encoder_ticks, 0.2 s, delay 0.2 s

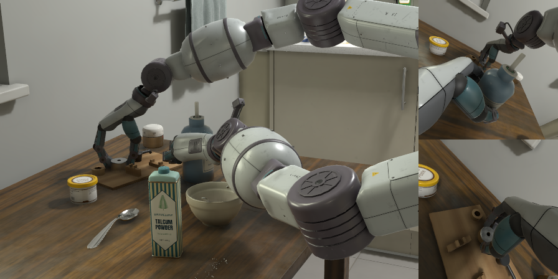R joints -41 130 43 52 122 -32 -1, 943 -642 29, -1 1 -100, 99 -12 -1, 37, tips 22 29 153, 34 87 154, 8 85 154. L joints 103 -10 -85 70 26 -32 116, 735 -550 68, -11 -86 -49, -99 12 1, 73, tips 21 -12 153, 29 -104 155, 6 -106 154. Torso joints 292. Base. Camera 731 1072 585, -2 -96 -28, -100 2 -3
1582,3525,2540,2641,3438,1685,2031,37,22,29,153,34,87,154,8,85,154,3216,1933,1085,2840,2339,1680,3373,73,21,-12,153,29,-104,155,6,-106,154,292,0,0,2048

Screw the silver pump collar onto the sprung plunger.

1635,3499,2543,2684,3424,1651,2005,23,24,57,145,32,72,150,8,71,149,3216,1933,1085,2841,2338,1679,3373,59,21,-30,152,29,-94,154,5,-98,153,292,0,0,2048
